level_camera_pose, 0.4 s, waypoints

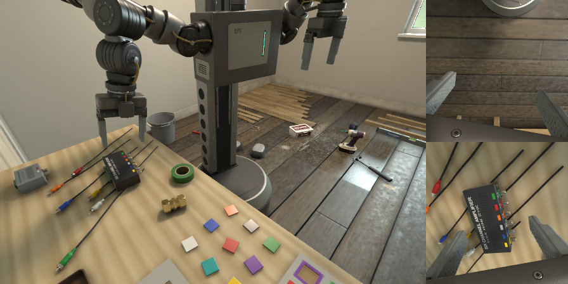R -249 294 491, -16 98 -12, 80 20 57, 85. L 315 150 673, 0 100 0, 85 0 52, 110. Camera 389, -2 53 85, 100 3 0
R438573373484598488580520557085 L579538418500600500585500552110

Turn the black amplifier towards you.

R433578374482597487579522557082 L579537418
